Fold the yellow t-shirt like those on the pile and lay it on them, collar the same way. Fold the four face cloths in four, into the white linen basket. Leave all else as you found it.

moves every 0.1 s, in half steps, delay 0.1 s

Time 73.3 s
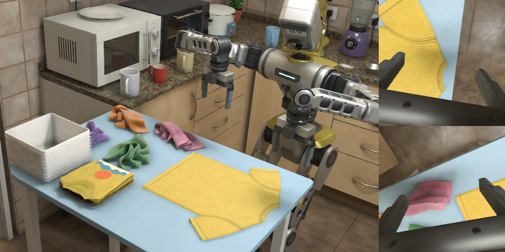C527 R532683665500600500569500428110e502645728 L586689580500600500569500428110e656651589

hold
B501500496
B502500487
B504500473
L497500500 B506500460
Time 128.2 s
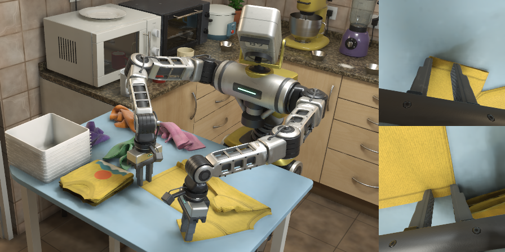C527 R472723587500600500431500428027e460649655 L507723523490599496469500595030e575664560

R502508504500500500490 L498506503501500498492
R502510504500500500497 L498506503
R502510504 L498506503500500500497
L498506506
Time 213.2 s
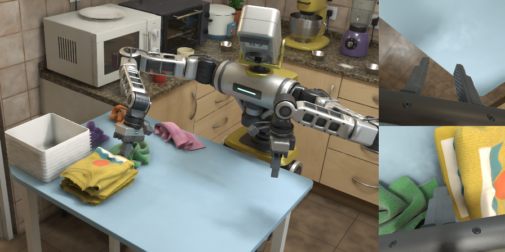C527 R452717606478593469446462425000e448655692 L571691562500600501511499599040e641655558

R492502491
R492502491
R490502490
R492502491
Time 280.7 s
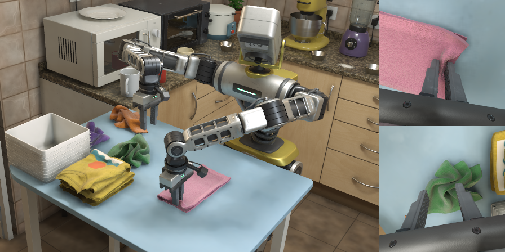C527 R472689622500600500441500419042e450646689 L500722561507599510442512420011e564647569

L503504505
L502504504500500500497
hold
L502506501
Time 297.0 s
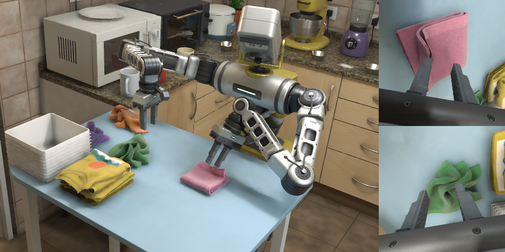C527 R472689622500600500441500419042e450646689 L527708597457587474421450464031e590694561

L507470488492530488500e517436473
L508470486492530491500e524438476
L510470485492530491504e526440480
L511470483493530489500e529440483
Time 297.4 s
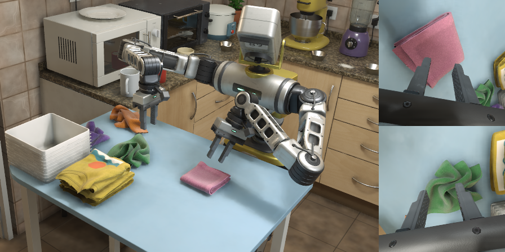C527 R472689622500600500441500419042e450646689 L529702595459588477412455486035e594680555

L513470480494528488500e535440485
L517470475497524485500e534442489
L521470473501522483500e537448492
L525470469501520483500e535464495
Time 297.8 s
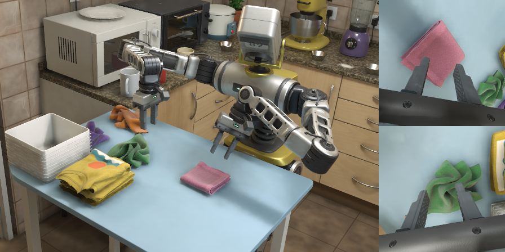C527 R472689622500600500441500419042e450646689 L532695591463591481407463506039e600668552

L528470461501520483500e534476496
L532472457499520482500e538476500
L537470453501520483500e547462502
L543472450502520481500e547462505
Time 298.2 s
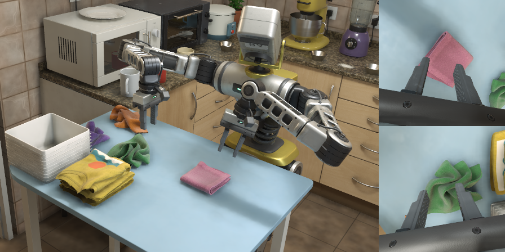C527 R472688621500600500441500419042e450646689 L538689583473595487405476520039e608661551

L541472448501520483505e546464506
L532478457498516486500e535474505
L524484470500510490500
L512492484
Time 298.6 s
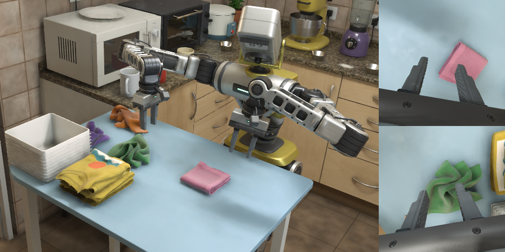C527 R472689622500600500441500419042e450646689 L546683573483598491407487533044e618654552

L505498494500502497500
hold
hold
hold
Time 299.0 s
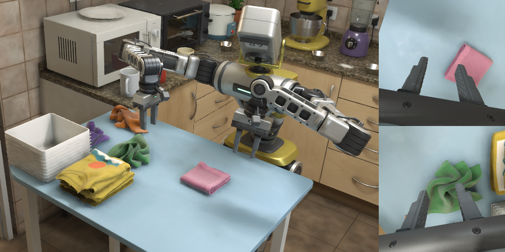C527 R472689622500600500441500419042e450646689 L548682571485599491407489535044e619653552

hold
R514502486500500497500
R527502470501500496500
R542506454502500491500
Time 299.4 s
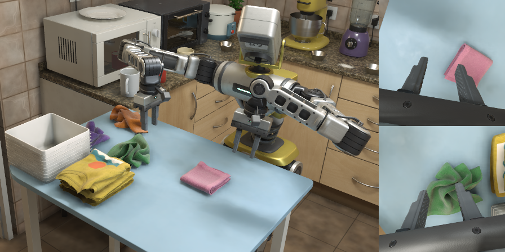C527 R474689620501600500441501419042e450646688 L548682571486599491407490535044e619653552

R549510445502500488500
R555514441502500488500
R556516443502500488500
R555520444502502488500
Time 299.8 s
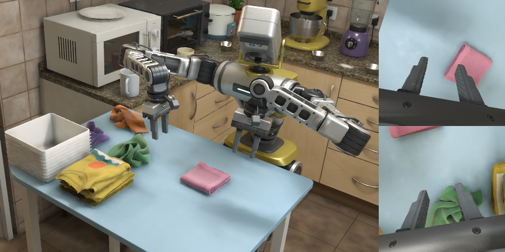C527 R485691608509600502442507419042e452646675 L548682571486599491407490535044e619653552

R552522447500502487508
R553524450500500487500e521508448
R552526452502500488500
R552530452502500488500
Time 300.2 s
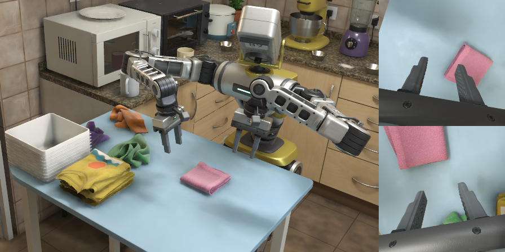C527 R495695598517598503442512420050e456648663 L548682571486599491407490535044e619654552

R552536454500502490500
R552542457500502490500
R550544460502502491500
R538538469501500493500
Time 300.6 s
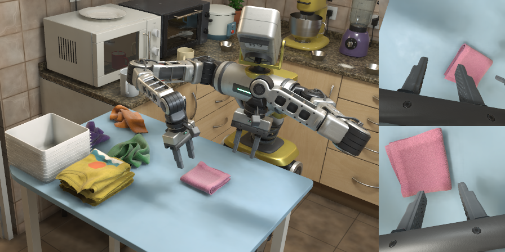C527 R507704587526597504442519420050e462653652 L548682571485599491407489535044e619654552

R525528479499500494500
R513514490
hold
R500500500
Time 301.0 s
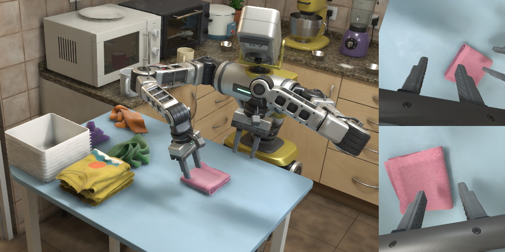C527 R512709584529596504443521421050e465657646 L548682571485599491407489535044e619654552

hold
R500502500
R502508501
R506516502
R507526503
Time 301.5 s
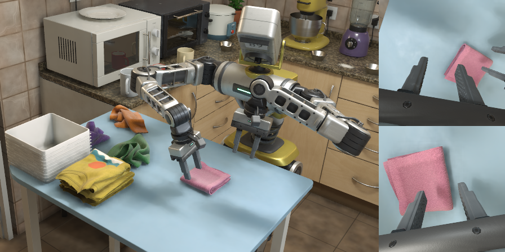C527 R512710584529596504443521421050e465657646 L548682571485599491407489535044e619654552

R510534503
R511538506
R512534504
R509528505
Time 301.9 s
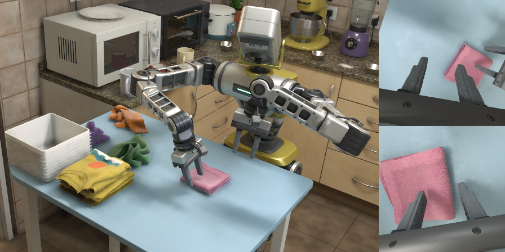C527 R514717585529596504443521421050e465660646 L548682571485599491407489535044e619654552

R506520502
R502510501
hold
hold
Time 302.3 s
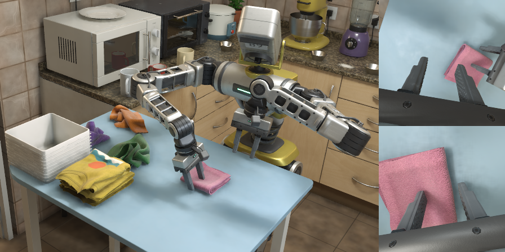C527 R515720585529596504443521421050e465662646 L548682571485599491407489535044e619654552

hold
R502502501
R502504501
hold
R500504500
R501504498
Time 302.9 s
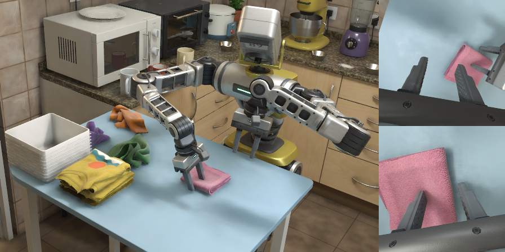C527 R515721585529596504443521421050e465663646 L548682571485599491407489535044e619654552

hold
R502504501
R502506501
hold
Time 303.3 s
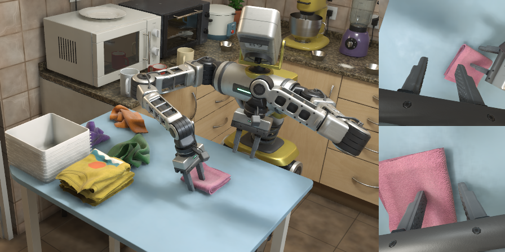C527 R516721585529596504443521421050e465663646 L548682571485599491407489535044e619654552

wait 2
R503506502503500500496
R505506504504500498492
R505506504505500497500
R503504505504500495493
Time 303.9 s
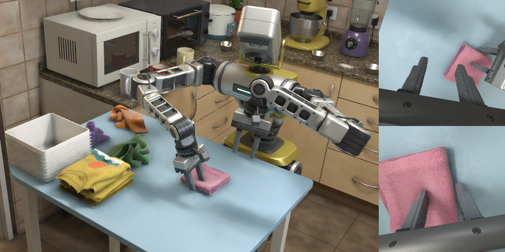C527 R516722585529596505443521421042e466663646 L548682571485599491407489535044e619654552

R505504507505500497500
R503504505505500497497
R505504504507500495500
R503504505507500495496
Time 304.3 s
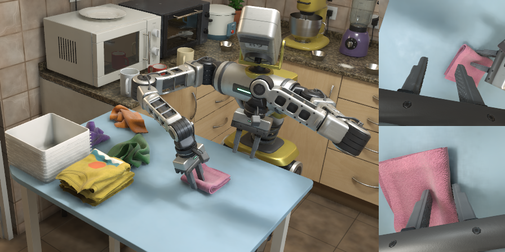C527 R517722586531595508443525422033e466664645 L548682571485599491407489535044e619654552

hold
R503504505501500498496
R505504507
R502502504
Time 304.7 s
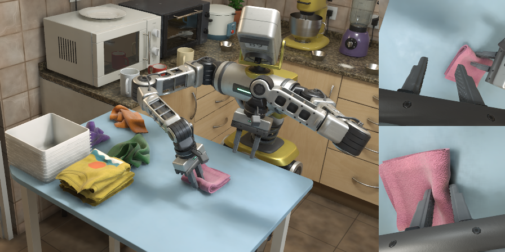C527 R517722587534594511444529422025e466665645 L548682571485599491407489535044e619654552

hold
hold
R500504503502500501490
R500504503502500501490
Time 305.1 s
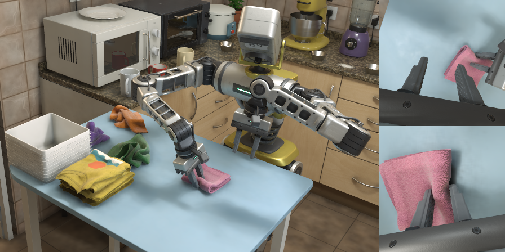C527 R518721588534593511444529422018e466665645 L548682571485599491407489535044e619654552

R498504499499500502493
hold
R498506499
R498506499500502500493
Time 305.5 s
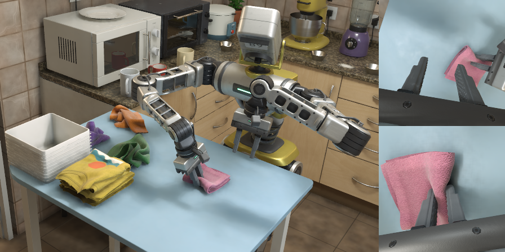C527 R518721588534594511444529422015e466664645 L548682571485599491407489535044e619654552

R498506499500500500493
R498506499499500502493
R498506499499500502493
R498506499499500502494
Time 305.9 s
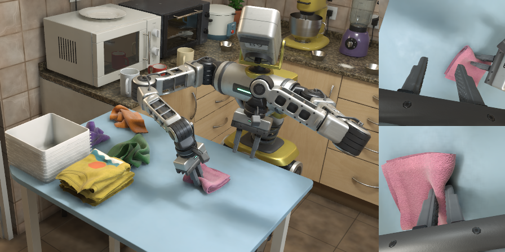C527 R518721588534593511444530422012e466664645 L548682571485599491407489535044e619654552

R498506499499500502494
R498506499499500502494
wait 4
R500488503496502505500
R504468508493504505500
R508446512489506507500
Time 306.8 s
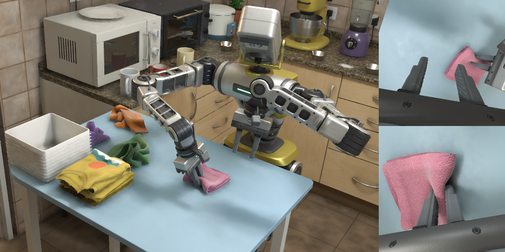C527 R518720588533594511444529423012e466664645 L548682571485599491407489535044e619654552

R508430512488506508500
R504420511490510510500 L500500500
R500418513491514508500
R494418513491516508500
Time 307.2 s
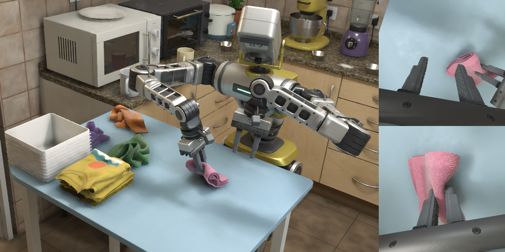C527 R519707590528596502438520424012e463655649 L548682571485599491407489535044e619654552

R488422516491516508500
R482432516492518507500
R476442514493522505500e488462534
R464450512495524503500e487466538
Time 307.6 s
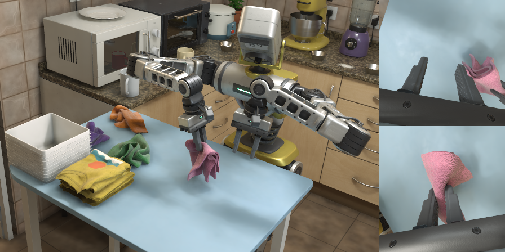C527 R517690594523597493429511431012e461646655 L548682571485599491407489535044e619654552

R454456512496526502500
R443460511496526502500
R434460509496526502500
R424464508497526500500
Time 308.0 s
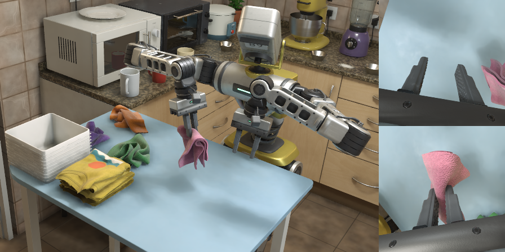C527 R508680596519597486417508445012e458640663 L548682571485599491407489535044e619654552

R420466507499526502500
R415468507498526503500
R414470505496526502500
R413474507496526502500
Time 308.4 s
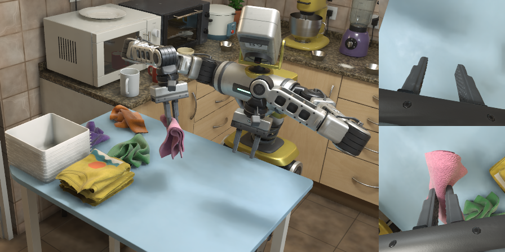C527 R491673598515597481408507461012e455639672 L548682571485599491407489535044e619654552

R413476507496528502500
R417478508498528503500
R421480506496526502500
R424482506496526502500e498492524
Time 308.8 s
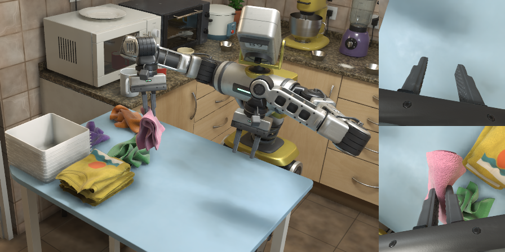C527 R475668599511596476403506478012e453639679 L548682571485599491407489535044e619654552

R424484508496528502500
R424482508496530502500
R423484507496530502500
R423484507496528502500
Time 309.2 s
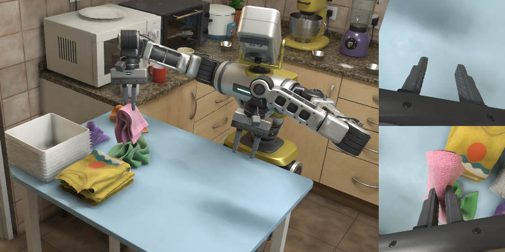C527 R457664601504596471400504500012e453638684 L548682571485599491407489535044e619654552

R423486507496528502500
R423486507496528502500
R420488507496530502500
R423490507496530502500
